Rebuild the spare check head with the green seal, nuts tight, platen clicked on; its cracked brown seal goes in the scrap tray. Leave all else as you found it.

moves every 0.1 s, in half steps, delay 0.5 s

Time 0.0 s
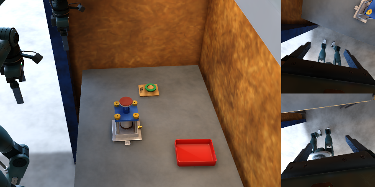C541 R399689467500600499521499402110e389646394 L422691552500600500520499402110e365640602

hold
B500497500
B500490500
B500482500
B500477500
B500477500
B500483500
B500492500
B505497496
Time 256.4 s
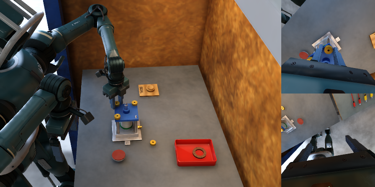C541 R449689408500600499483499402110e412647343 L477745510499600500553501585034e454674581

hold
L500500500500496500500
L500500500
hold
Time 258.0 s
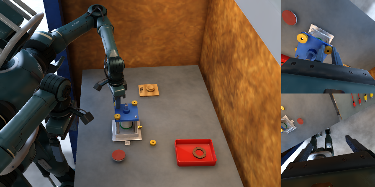C541 R449689408500600499483499402110e412647344 L477745511499600500484500599023e454674581

L501500496498618500500
L501500496498618500500
L501500496499616502500e502496500
L501500496499616502500
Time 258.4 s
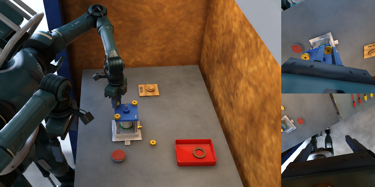C541 R449689408500600499483499402110e412647344 L477745511500600500564500577023e454674581

L501500496499618502500
L501500496499618502500
L501498496499618502500e503496495
L499498496499618502500
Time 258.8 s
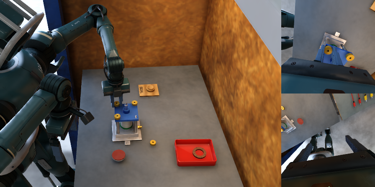C541 R449688408500600499483499402110e413647344 L477745511500600500600500502023e454673581

L499498496499616502500
L499498496499616502500e503496495
L499498496500618500500
L499498496500618500500
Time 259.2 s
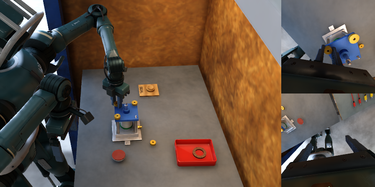C541 R449689408500600499483499402110e412647343 L477745511500600500567500425023e454673581

L500498498500618500500
L500498498500618500500e501494498
L500498498500610500500
L500498498500568500500
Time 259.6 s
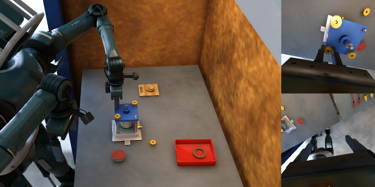C541 R449689408500600499483499402110e412647344 L477745511500600500477500403023e454673581

L500498498500524502500
hold
L500498498500500500500
hold
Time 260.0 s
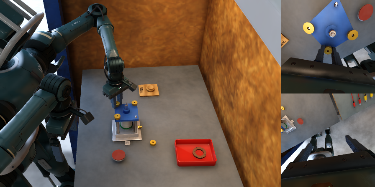C541 R449689408500600499483499402110e412647344 L477745511500600500417500444023e454673581

hold
L500498498500500500511
hold
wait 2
L500500500500492500500
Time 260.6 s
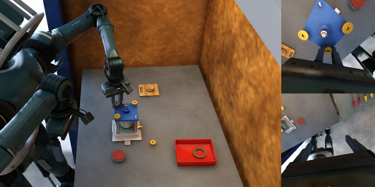C541 R449689408500600499483499402110e412647344 L477745511500600500412500453023e454673581

L500500500500452500500
L500500500500410500500
L500502500500390500500e501498498
L500500500500386500500
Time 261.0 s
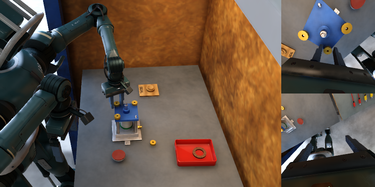C541 R449689408500600499483499402110e412647344 L477745511500600500412500453034e454673580

L500500500500386500500
L500500502500386500500e497500505
L502500501500386500500
L502500500500386500500
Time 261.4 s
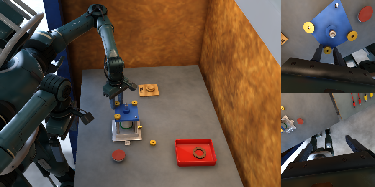C541 R449689408500600499483499402110e412647344 L477745511500600500449500414034e454673580

L500500500500386500500e500500498
L498500500500386500500
L498500499500386500500
L500500500500386500500
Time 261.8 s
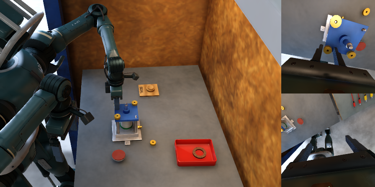C541 R449689408500600499483499402110e413646343 L477745511499600500531500405034e454673581

L502500500502386500500e503496497
L500500500502386500500
L500500500500386500500
L500500500500386500500e499500502
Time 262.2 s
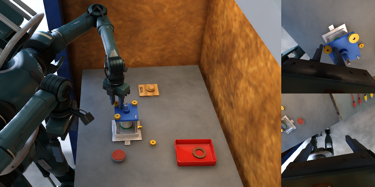C541 R449689408500600499483499402110e412647344 L477745511499600499592500460034e454674581

L500500500500386500500
L500500500502386500500
L500500500502386500500e500500502
L500500500500386500500
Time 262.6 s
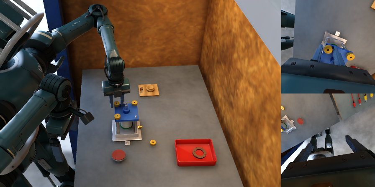C541 R449689408500600499483499402110e412647344 L477745511499600499586501551034e454674581

L500500500500386500500
L500500500500386500500e500498498
L500500500502386500500
L500500500502386500500
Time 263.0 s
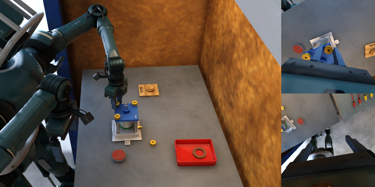C541 R449689408500600499483499402110e412647343 L477745511499600500529500596034e454674581

L500500500500386500500
L500500500500394500500e500498500
L500500500500432500500
hold
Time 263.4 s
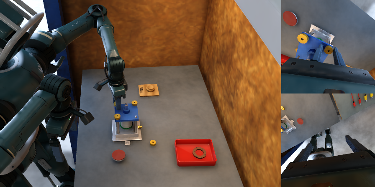C541 R449689407500600499483499402110e412647344 L477745511499600500439500579034e454674581

L500500500500496500500
hold
hold
L500500500500502500466
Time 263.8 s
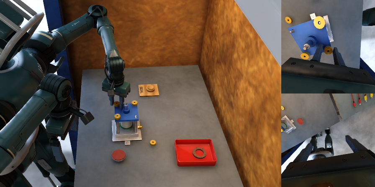C541 R449689408500600499483499401110e413647344 L477745511499600499405500531034e454674581

hold
L500500500500500500500
hold
L502500500500508500500
L502500500500548500500
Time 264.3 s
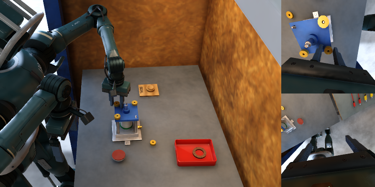C541 R449689408500600499483499402110e412647344 L477745511499600499404500529032e454674581

L502500500500590500500
L502500500500612500500e500496502
L502500500500616500500
L502500500498616500500
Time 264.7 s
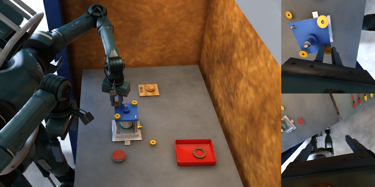C541 R449689408500600499483499402110e412647344 L477745511499600500406499535023e454674581

L504500499498616500500e500496498
L503500497498618500500
L503500497498618500500
L503500497498618500500
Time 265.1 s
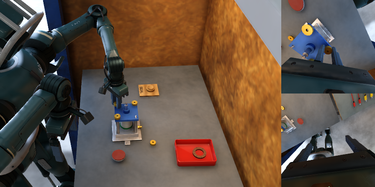C541 R449689408500600499483499401110e413646343 L477745511499600500451500587023e454674581

L503500497498616500500e501496498
L503500495498616500500
L503500495498618500500
L503500495498618500500e501498498
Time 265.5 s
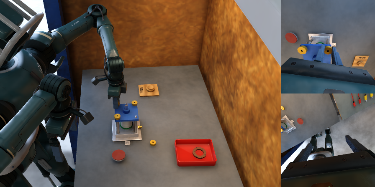C541 R449689408500600499483499402110e412647344 L477745511499600500544500590023e454674581

L501500496498618500500
L501500494499618502500
L501500494499616502500e503498497
L501500494499616502500
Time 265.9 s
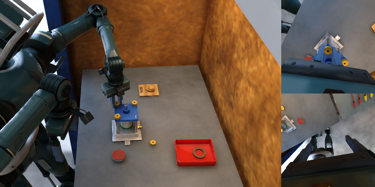C541 R449689408500600499483499402110e413647344 L477745511500600500593500536023e454674581

L499500494499618502500
L499500494499618502500e501496498
L499500496499610502500
L499500496499570502500
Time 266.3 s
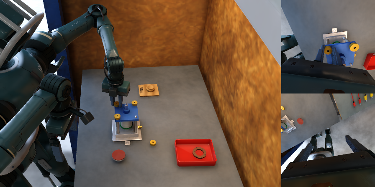C541 R449688408500600499483499402110e412647344 L477745511500600500588500453023e454673581

hold
L499500496500510500500
L499500496500506500500
L499500496500512500500
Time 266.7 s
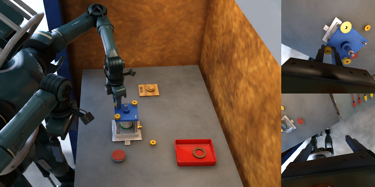C541 R449689408500600499483499402110e412647344 L477745511500600500525500403023e454673581

L499500496500542500500
L499500496500572500500
L499500496500558500500
hold
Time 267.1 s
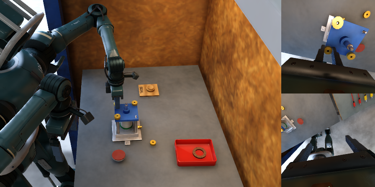C541 R449689408500600499483499402110e412647344 L477745511500600500514500401023e454673581

hold
hold
L500498498498506500510
hold
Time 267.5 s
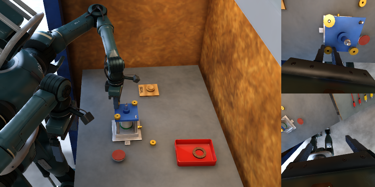C541 R449689408500600499483499402110e412647344 L477745511500600500480500402024e454673581

L500500498
hold
hold
hold
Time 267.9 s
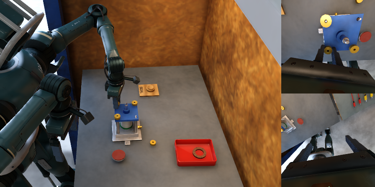C541 R449689408500600499483499402110e412647344 L477745511499600500479499402030e454673581

L502468500500484500505e498482499
L509434494500464500500
L526420480500442500500
L548428466502426500500
L569448451502420501500e550464443
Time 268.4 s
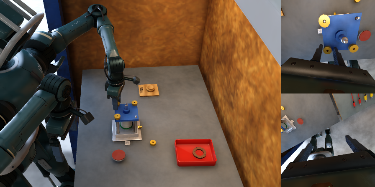C541 R449689408500600499483499402110e412647344 L477745511499600499478499403034e454674581

L581472442500418502500e556468431
L586500437500418500500e556482425
L584524439500418498500e554498424
L577550445500418498500e550512425
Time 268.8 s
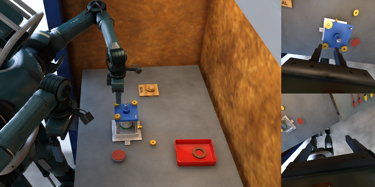C541 R449689408500600499483499402110e412647343 L483730507500600500517500401039e457667577

L571568451500418498500
L558586460500418498500
L546596469501418498500
L534604478502418500500
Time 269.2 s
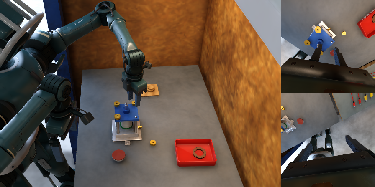C541 R449689408500600499483499402110e412647344 L503730492499600500576501435039e469663561

L523608486500418498500
L513598493500418498500e512542471
L504578499500424498500
L500544500500452498500
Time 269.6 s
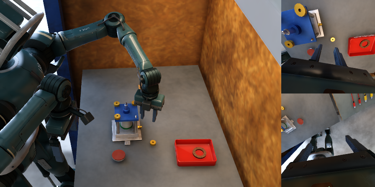C541 R449689408500600499483499402110e412647344 L513745484499600500598501483039e477670547

L500518502
hold
L500500500
hold
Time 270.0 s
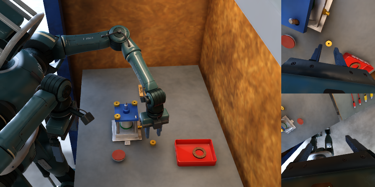C541 R449689408500600499483499402110e412647344 L517765482499600500591501541039e480679540

hold
hold
Re501492498 L500508500
L498518500
L498532500
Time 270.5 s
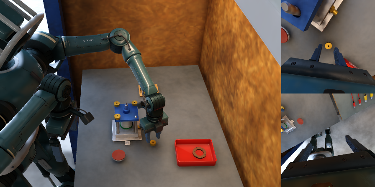C541 R449689408500600499483499402110e412647344 L517767482499600499588501548039e480680540

L498542500
L500532500
L500518500
L500508500
hold
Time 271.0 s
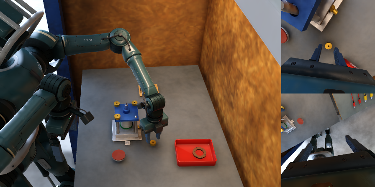C541 R449689408500600499483499402110e413646343 L517770482499600499588501548039e481681539

hold
L500500500500500500461
hold
hold
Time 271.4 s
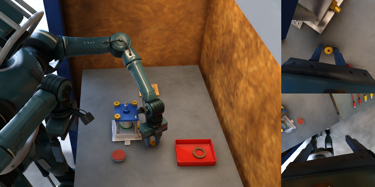C541 R449689408500600499483499402110e413646343 L517775482499600499588501548039e481684537

hold
hold
hold
L500484500500490500500
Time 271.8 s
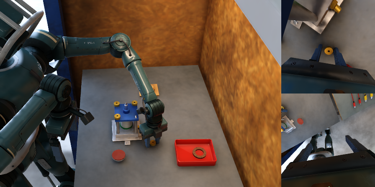C541 R449689408500600499483499402110e413646343 L517776482500600499588501548029e481684537

L500466500500474500500
L500448500500444500500
L498438500502414500500
L497430503502400500500
L493428504500398500500e494448512
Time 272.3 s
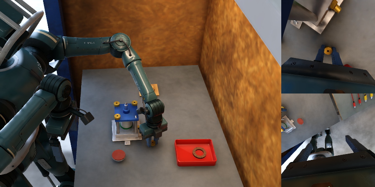C541 R449689408500600499483499402110e413646343 L517775482499600499588501548023e481683538

L487426507500398500500
L483426508500398502500
L476430512500396502500
L471434515500396500500
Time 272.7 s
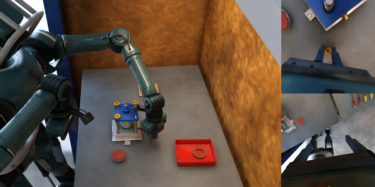C541 R449689408500600499483499402110e413646343 L516764482500600500555500584023e480676541

L463440519502398500500e476448528
L458450522500398502500e474452529
L454468523500398502500
L454484523500398502500
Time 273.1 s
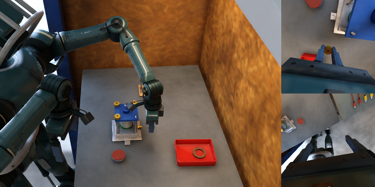C541 R449689408500600499483499402110e413646343 L513748484500600499483501598023e477665546

L465500518500398502500
L478512511500404500500
L491512504502438500500
hold
